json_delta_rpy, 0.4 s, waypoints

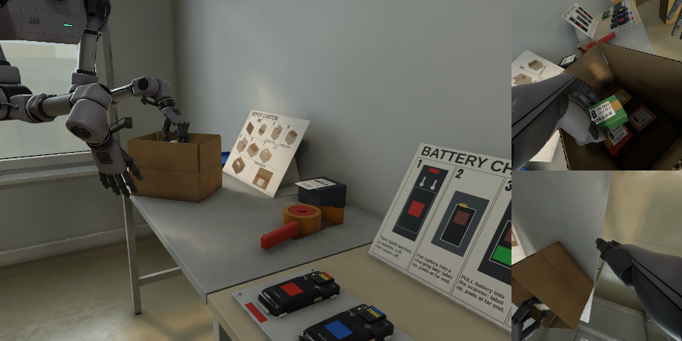R 443 -109 191, -36 92 -14, 13 -10 -99, 30, tips 56 104 74, 30 143 97, 5 154 102, -20 144 97, -44 122 85. L 377 206 169, -7 -11 -99, -99 15 5, 41, tips 15 -17 124, 23 -73 125, 5 -73 125, -12 -42 56, -28 -40 51. Base. Camera 1167 -918 434, -36 89 -26, 93 38 1

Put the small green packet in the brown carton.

{"right": {"position": {"x": 0.1, "y": 0.1, "z": 0.1}, "thumb": {"thumb_x": 0.7, "thumb_y": 0.5, "thumb_z": 0.1}, "index": {"index_x": 0.0, "index_y": 0.0, "index_z": -0.1}, "middle": {"middle_x": 0.0, "middle_y": 0.0, "middle_z": -0.1}, "little": {"little_x": -0.2, "little_y": -0.1, "little_z": -0.1}}, "left": {"position": {"x": -7.6, "y": -4.5, "z": -81.5}, "rotation": {"roll": -3.5, "pitch": 11.0, "yaw": -2.0}, "grip": 0.27, "thumb": {"thumb_x": 1.1, "thumb_y": -18.4, "thumb_z": -3.5}, "index": {"index_x": -0.9, "index_y": 8.9, "index_z": -1.8}, "middle": {"middle_x": 0.0, "middle_y": 9.2, "middle_z": -2.7}, "ring": {"ring_x": 0.1, "ring_y": 0.0, "ring_z": -0.1}, "little": {"little_x": 0.3, "little_y": 0.3, "little_z": 0.4}}, "base": {"forward": -0.1, "left": 0.1, "turn_left": 0.0}}
